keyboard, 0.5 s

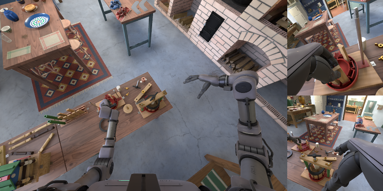R 292 523 245, -42 87 -25, -51 0 86, 96, tips 15 -12 123, 26 105 124, 5 106 125, -16 106 122, -40 102 103. L -305 849 246, 13 98 15, 68 2 -74, 6, tips 15 -37 124, 21 -59 125, 5 -57 125, -12 -43 56, -28 -40 51. Base. Head 0 69. Camera 981, 0 93 36, 100 0 0

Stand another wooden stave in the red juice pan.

L> r2 z3 thumb -3 22 8 index 1 -11 3 middle 0 -13 5
